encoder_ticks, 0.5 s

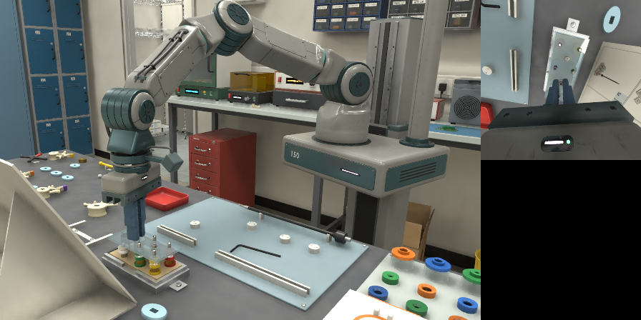R joints 13 66 41 68 -43 61 -93, 702 86 65, 0 0 -100, 82 57 0, 7. Torso joints 544. Camera 922 724 385, -56 -79 -27, -82 57 2
2194,2801,2511,2820,1557,2739,984,7,544

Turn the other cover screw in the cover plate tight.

2138,2765,2390,2822,1679,2695,1604,0,544
